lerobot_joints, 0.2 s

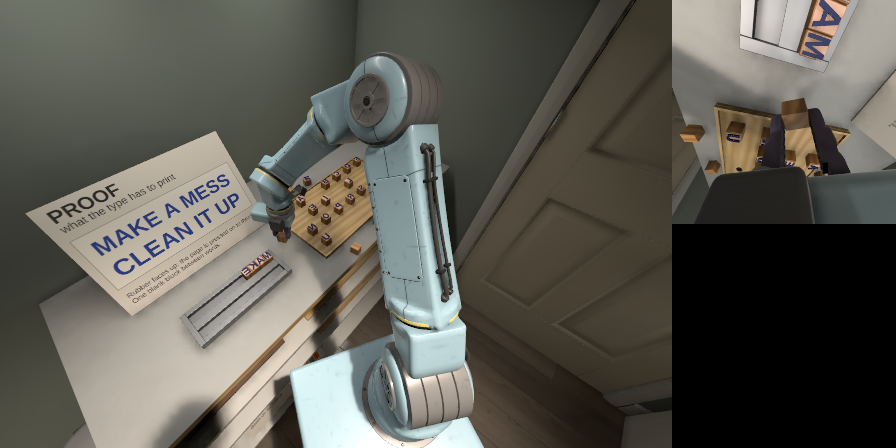R joints 8 34 36 114 -42 48 -115, 493 145 81, 0 0 -100, 54 84 0, 25. Torso joints 460. Head -18 49. Camera 14 160 645, 63 -21 -75, -31 -95 0
{"j1.pos": 8.2, "j2.pos": 33.6, "j3.pos": 35.8, "j4.pos": 113.8, "j5.pos": -41.5, "j6.pos": 48.4, "j7.pos": -115.1, "grip.pos": 34, "t1.pos": 460.5, "pan.pos": -18.3, "tilt.pos": 48.8}

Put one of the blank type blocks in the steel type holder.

{"j1.pos": 1.0, "j2.pos": 32.1, "j3.pos": 34.3, "j4.pos": 114.6, "j5.pos": -39.3, "j6.pos": 48.6, "j7.pos": -102.3, "grip.pos": 0, "t1.pos": 460.5, "pan.pos": -18.3, "tilt.pos": 48.8}
